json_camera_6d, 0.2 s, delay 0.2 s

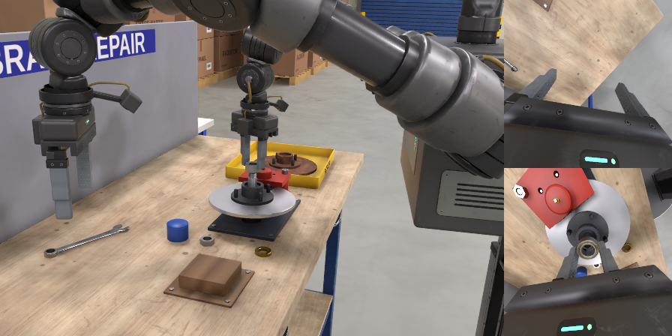R 3 -14 1277, -3 95 31, 77 22 -60, 37. L -254 37 747, -2 95 31, 7 31 -95, 110. Base. Camera 544, 3 -95 -31
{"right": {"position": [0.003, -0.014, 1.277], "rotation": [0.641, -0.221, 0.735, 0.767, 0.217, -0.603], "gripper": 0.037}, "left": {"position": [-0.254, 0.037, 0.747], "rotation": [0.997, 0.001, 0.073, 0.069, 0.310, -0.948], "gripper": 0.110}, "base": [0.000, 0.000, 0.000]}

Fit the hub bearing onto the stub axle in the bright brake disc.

{"right": {"position": [0.002, 0.001, 1.283], "rotation": [0.641, -0.220, 0.735, 0.767, 0.217, -0.604], "gripper": 0.028}, "left": {"position": [-0.254, 0.037, 0.748], "rotation": [0.997, 0.001, 0.073, 0.069, 0.309, -0.949], "gripper": 0.110}, "base": [0.000, 0.000, 0.000]}
